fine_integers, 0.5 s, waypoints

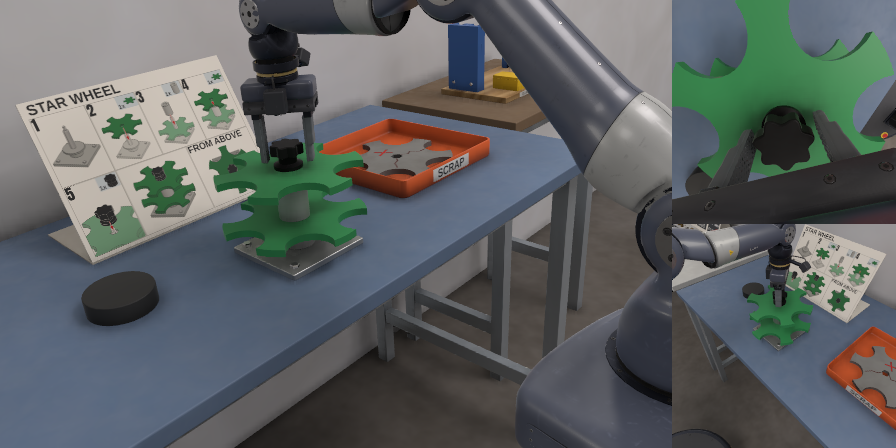R 664 121 172, 0 0 -100, -68 -74 1, 63. Base. Camera -202 621 519, 75 -50 -43, -59 -80 -9
66398,12131,17226,29232,-11364,-26,6321,0,0,0

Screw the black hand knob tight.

66399,12320,17267,30839,5796,-64,6321,2,-12,0
